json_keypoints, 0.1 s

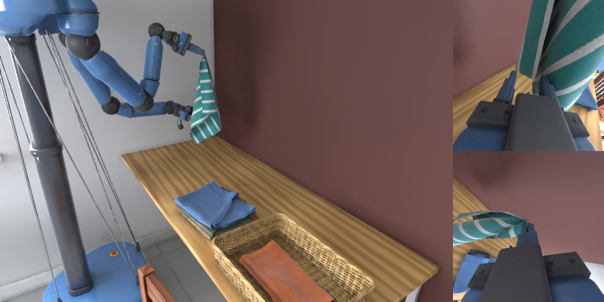R 605 -85 655, 88 -22 -42, 36 -27 89, 2. L 638 -6 294, 53 -83 -18, -84 -54 0, 49. Base. Camera -49 -1488 805, 45 80 -39, 87 -49 0
{"right": {"points": [500.2, -58.6, 705.6, 601.5, -82.5, 644.9, 609.4, -88.3, 664.3]}, "left": {"points": [574.6, 93.4, 315.6, 609.2, -24.7, 294.5, 667.3, 12.6, 294.2]}, "base": [0.0, 0.0, 0.000]}

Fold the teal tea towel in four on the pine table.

{"right": {"points": [500.0, -58.6, 705.5, 601.7, -82.8, 645.9, 608.9, -88.2, 663.7]}, "left": {"points": [574.5, 93.3, 315.7, 609.1, -24.8, 294.6, 667.3, 12.5, 294.4]}, "base": [0.1, 0.0, 0.000]}
